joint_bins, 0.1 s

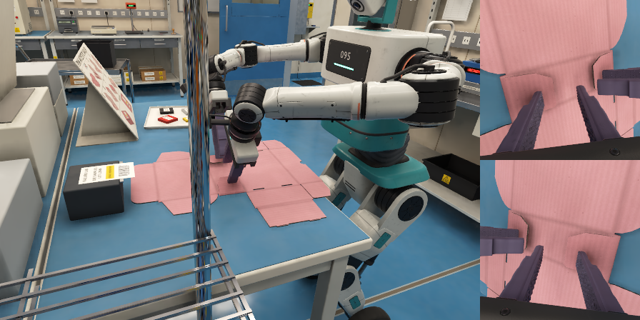R joints 83 22 -85 78 -77 64 -129, 534 36 38, 2 55 -84, -1 -84 -55, 50. L joints 94 43 -102 81 -56 64 -152, 537 135 37, -1 -54 -84, -1 -84 54, 50. Torso joints 306. Base. Camera 746 837 431, -28 -85 -45, -95 30 3

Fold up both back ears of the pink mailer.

127 135 129 133 128 127 129 100 127 120 129 123 128 128 129 99 128 128 128 128
